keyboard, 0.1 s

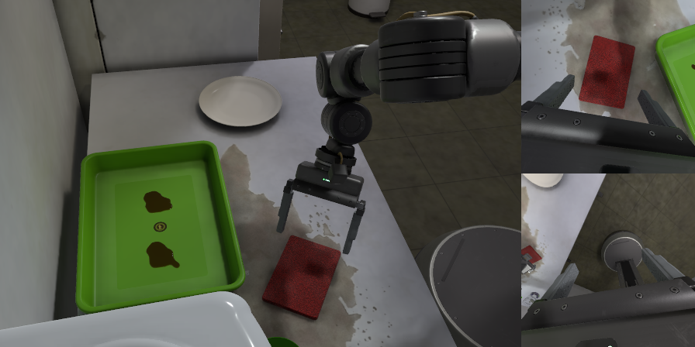R 349 392 995, 0 100 0, 56 0 83, 110. L 118 719 566, -21 83 -52, -93 0 36, 110. Camera 1521, 2 71 71, 100 -3 0

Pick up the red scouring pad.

L> a1 f1
